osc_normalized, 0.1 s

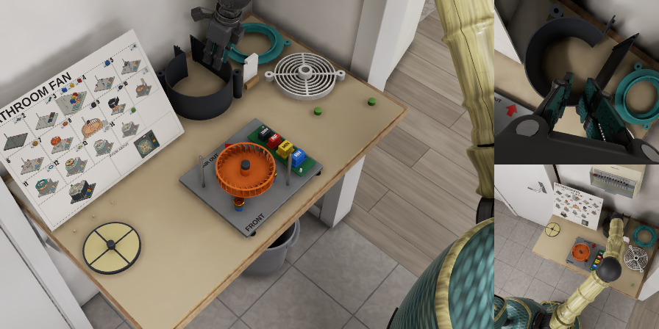R 847 -490 1009, 25 1 -97, 1 -100 -1, 22. Base. Camera 242 423 2008, 29 -52 -80, -87 -49 0

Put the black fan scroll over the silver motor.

[0.101, -0.109, -0.007, -0.005, -0.027, -0.091, 0.61, 0.000, 0.000, 0.000]
